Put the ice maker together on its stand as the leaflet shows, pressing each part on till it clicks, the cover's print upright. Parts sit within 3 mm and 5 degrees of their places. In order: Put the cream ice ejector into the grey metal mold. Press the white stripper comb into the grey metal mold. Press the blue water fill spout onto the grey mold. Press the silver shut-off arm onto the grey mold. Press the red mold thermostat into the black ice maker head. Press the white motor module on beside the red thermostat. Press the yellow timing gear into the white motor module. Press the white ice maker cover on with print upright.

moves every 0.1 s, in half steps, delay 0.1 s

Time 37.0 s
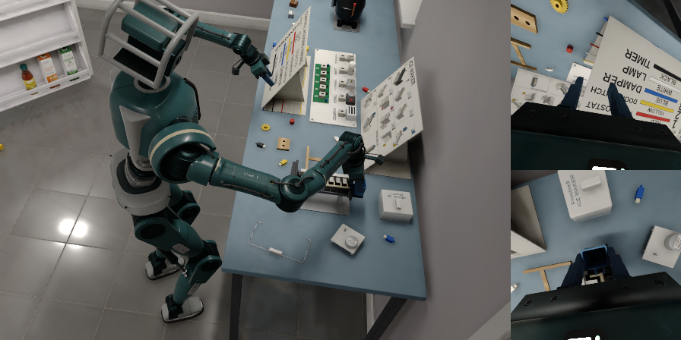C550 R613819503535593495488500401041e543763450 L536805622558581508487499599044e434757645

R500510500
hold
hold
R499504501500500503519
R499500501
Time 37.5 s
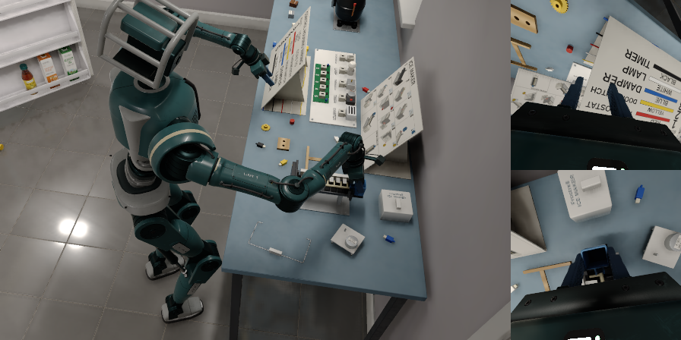C550 R613819503535593496488500401041e543763450 L536805622558581508487499599044e434757645

R501494501500500500500
R500488500
R496468499
R493446499501504501500
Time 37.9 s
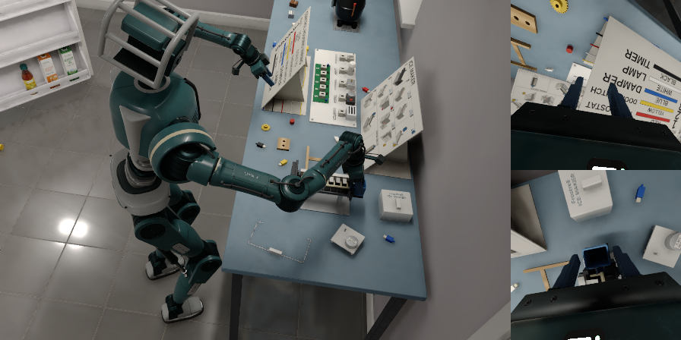C550 R612818503535594496488500401060e543762449 L536805622558581508487499599044e434757645

R487436493511522506500
R482442484518542510500
R473464470521554516500
R466484463521556516500
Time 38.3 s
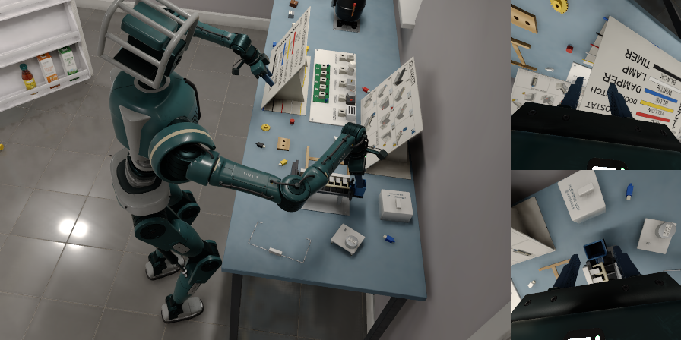C550 R609805501530595498468508406060e543758446 L536805622558581508487499599044e434757645

R462498459521556516500e488500453
R461504460518556516500
R459508462515556516500
R459510464513554516500
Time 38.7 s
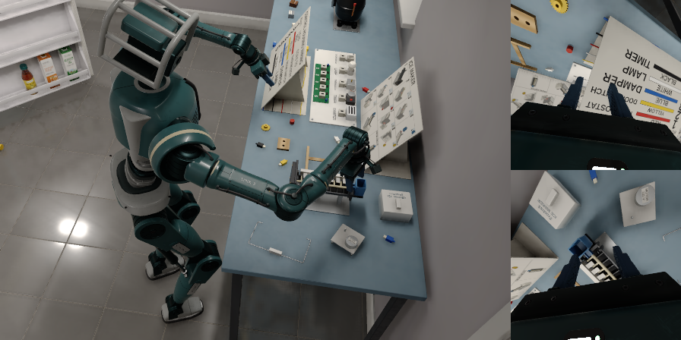C550 R601805493518598502432514428060e540759436 L536805622558581508488499599044e434757645

R459510464513554516500
R458510466513554516500
R456510467510554516500
R456510467507554516500
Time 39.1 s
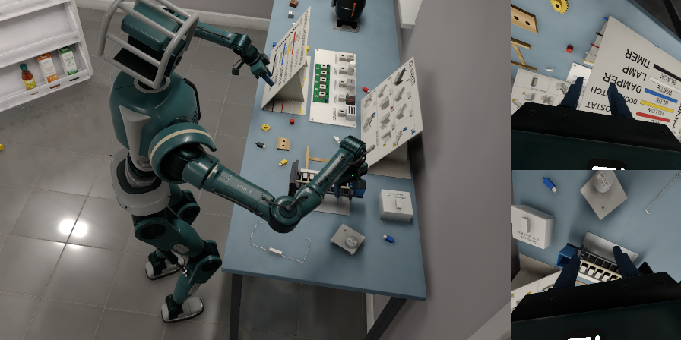C550 R593807486509599505408510461060e536761428 L536805622558581508488499599044e434757645

R456512467507554516500
R458512469507554516500
R458512469506554517500
R458512469503554517500
